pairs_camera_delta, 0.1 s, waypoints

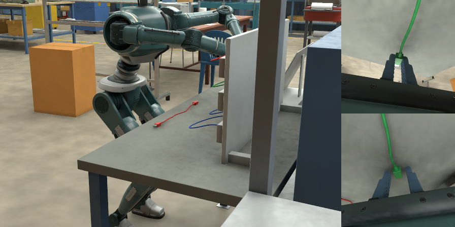R 318 -54 2026, -8 98 -18, 99 5 -16, 34. L 397 -175 2336, 17 71 68, -94 -9 33, 15. Base. Camera 555, 0 -96 -29

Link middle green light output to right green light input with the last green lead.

R: position x=+0 y=+0 z=+0 rotation rx=+0.0 ry=+0.3 rz=+0.0 grip=-34 | L: position x=+0 y=+0 z=+0 grip=-15 | base forward=+0 left=+0 turn_left=+0.0
